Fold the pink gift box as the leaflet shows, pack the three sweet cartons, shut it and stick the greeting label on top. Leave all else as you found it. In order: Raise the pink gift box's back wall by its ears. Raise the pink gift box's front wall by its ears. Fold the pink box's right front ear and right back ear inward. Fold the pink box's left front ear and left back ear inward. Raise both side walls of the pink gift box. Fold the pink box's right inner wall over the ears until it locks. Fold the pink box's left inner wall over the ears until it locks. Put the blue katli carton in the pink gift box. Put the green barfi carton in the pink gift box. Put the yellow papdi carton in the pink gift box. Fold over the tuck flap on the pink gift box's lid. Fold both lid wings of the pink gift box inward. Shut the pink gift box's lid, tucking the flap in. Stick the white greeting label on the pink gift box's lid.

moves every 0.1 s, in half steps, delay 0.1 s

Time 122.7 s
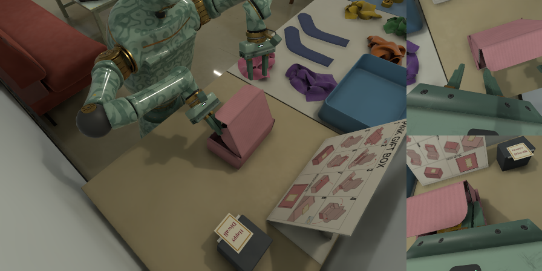C555 R507661371560562449433503425002e420619352 L539642420510596472405501470044e551598507

L488472455511574514500
L480488444509574519506
L472502434507572523500
L465510428504572524500
L464522430502564523500
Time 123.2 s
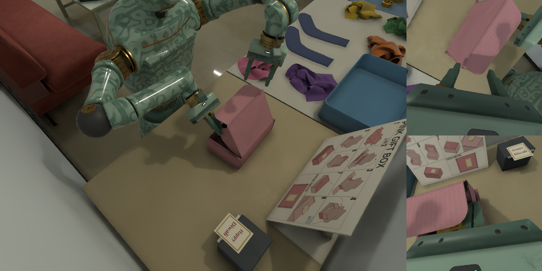C555 R507661371560562449433502425002e420619352 L535638406478597486407484534062e545599488

L469528439502556519500
L477542456499536511500
L484556477496512500497
L496546494
L500520500
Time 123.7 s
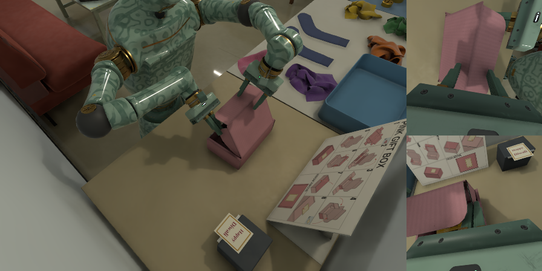C555 R507661371560562449434502425002e420619352 L528649395465594496425475561059e533608467

hold
hold
R498498499500498500500
R495500497499496502512
hold
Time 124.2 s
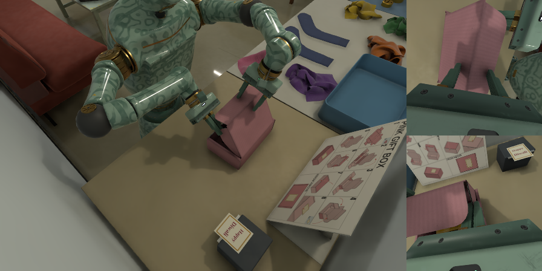C555 R507662371560561449434502425002e420620352 L528649395465594495425475561059e534609468

hold
hold
R496492505
R473472516504496506500
R451452524510492516503 L499504502497500496500
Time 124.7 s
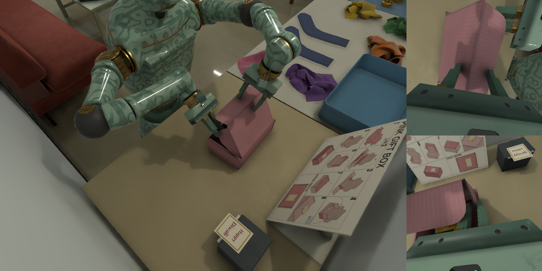C555 R506661371560562450435501424014e419620352 L528649395465594495425475561059e534609468

R449452509519486531500 L492524507488500483500
R462464487528480544500 L482544514478498472500
R475476473529470551504 L479554517470498466497
R482480463521456554500 L485556513468500460500
R490482455507442550505 L489552508465500457497
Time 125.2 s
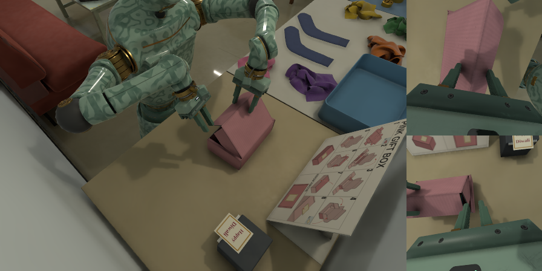C555 R496652370541587474451497413021e409614353 L525658397485597479422501563056e544609479

R502488453496432540500 L496540503462500453496
R511496448486426533505 L496534505464500459490
R511500439478424527500 L489544508476500471493
R505504429466428515504 L480550515493500492497
R496512419454438494500 L477532520515500516500
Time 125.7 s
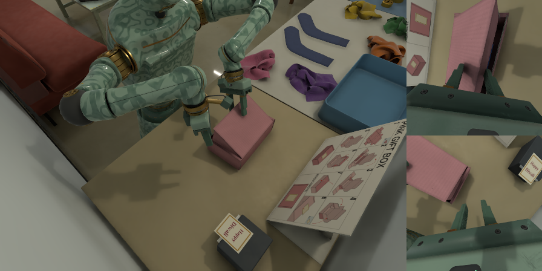C555 R497650356522596485514481403035e414609355 L522670399516587453430543557047e549608487

R488522408446448474500 L475512521527500532520
R484524408444456460500 L473508520529500536500
R484526408442458455500 L475516519528500535519
R484526411443458453500 L479532517527500532500
R486526412443458453500 L486534511521500525500
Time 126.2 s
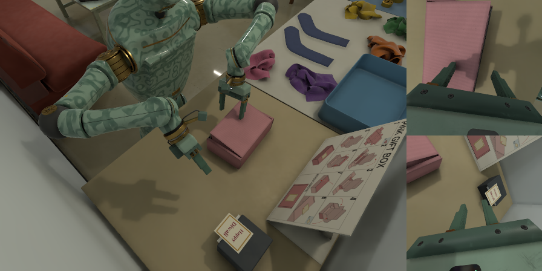C555 R494656332557571459539433437035e394621353 L516674404492596473423511562081e550614486

R487526410443460453500 L492522507
R498534415452466462500 L496506505
R522552429471478477500
R541556451 L499500502502500501503
R531534477499498497500
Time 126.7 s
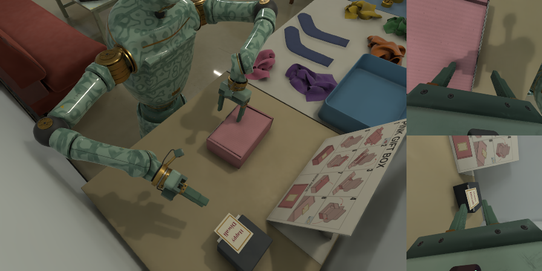C555 R496667311585534459527406478035e380636355 L515678405484597479422501563081e550618484

hold
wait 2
R500500500
hold
hold
R514520493500498500500
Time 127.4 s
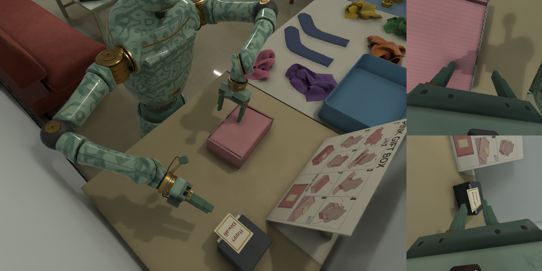C555 R498670309585533459526406478035e384637354 L515678405484597480422500563084e550618484

R528538482
R535536477e540528490
R532516475e537520493
R529504476
R526498477
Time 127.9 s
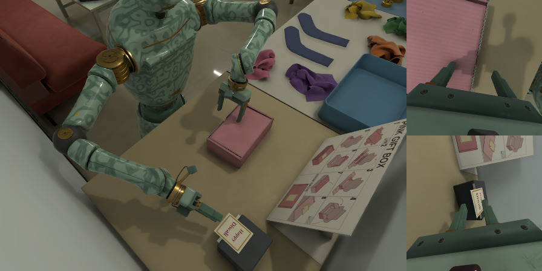C555 R505676303586533460526406478035e392642352 L515678405484597480422500563084e550618484

R516500485
hold
hold
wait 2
R499500502500500500465
hold
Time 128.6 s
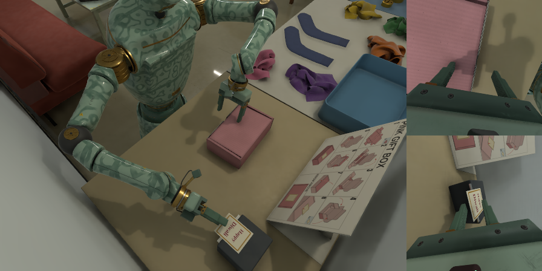C555 R508676301586533460526406478035e397641351 L515678405484597480422500563084e550618484

R500498500
hold
hold
hold
R500502500
R504490497
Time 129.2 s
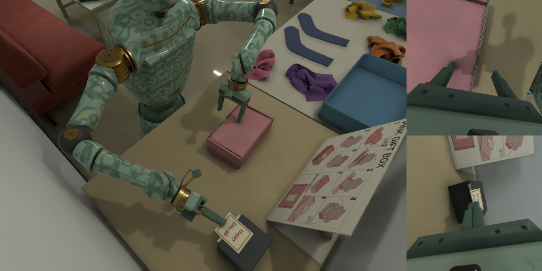C555 R508676301586533460526406478000e397641351 L515678405484597480422500563084e550618484

R507478494
R511464492
R514462489
R511458490
R510454494
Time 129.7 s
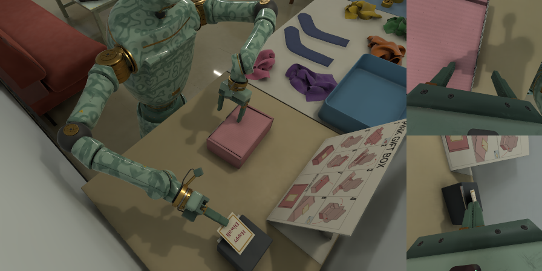C555 R510670299586533460526406478000e399636350 L515678405484597480422500563084e550618484

R500446500
R492440507
R489458508
hold
hold
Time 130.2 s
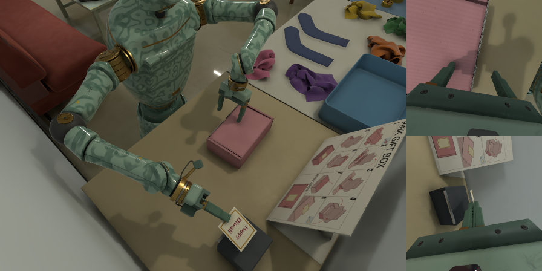C555 R510658299586533460526406478000e399626351 L515678405484597480422500563084e550618484

hold
R501494545506498507500e489484504 L502484505
R501492587511496514500 L505468509
R500488608514496518500 L511456510497500501500
R499492610514496518500 L515460505496500503495
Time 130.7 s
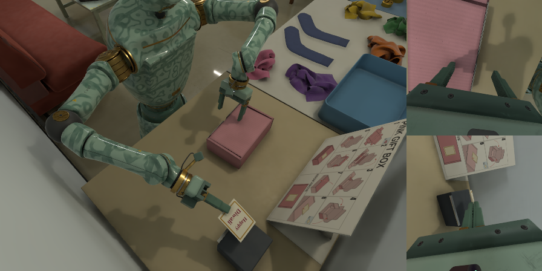C555 R510657307584539463531408475000e396623352 L515675406484597480422500563084e550616485

R500492608514496518500 L525470494496500505500
R500492608516496518500 L533480487492500507487
R500492608516496518500e512462508 L537488482489498508500
R501492611516496518500e519462507 L537492482488498507487
R503494610514496518500e528464507 L535494481489498508500
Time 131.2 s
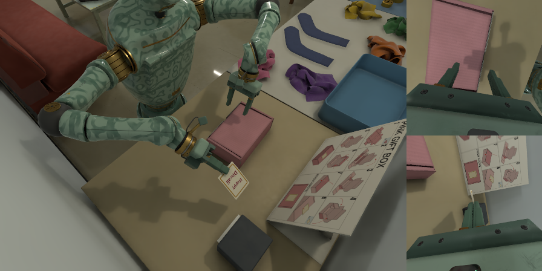C555 R510655335578556471545418465000e395617353 L522668404479594474422500563066e552616489

R508496610513496515500e537466506 L535492481490498506487
R513500608508498511500e541466506 L535492481490498506500
R519504604506498507500 L535492481488498507486
R526508605505498504500 L535492481488498507500
R530512605 L536492484489498508487
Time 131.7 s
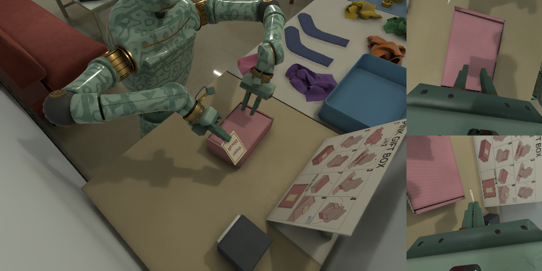C555 R513654363572566478555427459000e405608355 L532666399473590465421500561026e554620490

R534512602 L535492481489498508500
R533510595e580472522 L533492482490498506500
R519506562 L520496490494498504500
hold
hold
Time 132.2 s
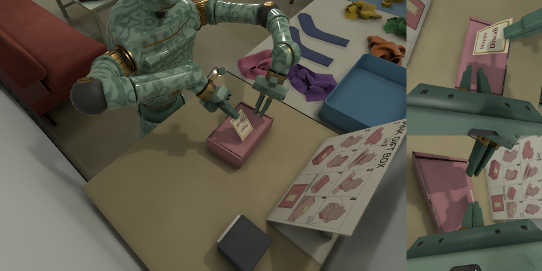C555 R521657386571567479555428458000e423602359 L540665394468585458420500560013e555624490

R498498499 L498498499500500500487
hold
hold
hold
hold
hold
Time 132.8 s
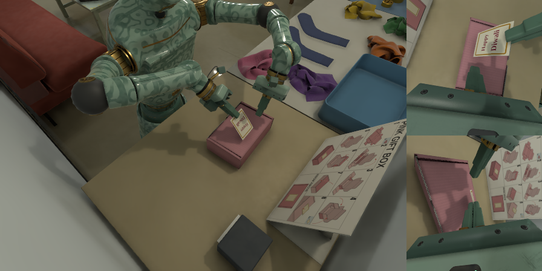C555 R521657386571567479556428458000e423602359 L540665394468585458420500560000e555624490

R501520503500502500500 L495504496
R503540504 L491508491
R502540501500502500500 L490510489500502500500
R500526500 L490510489
R496518503 L487508490
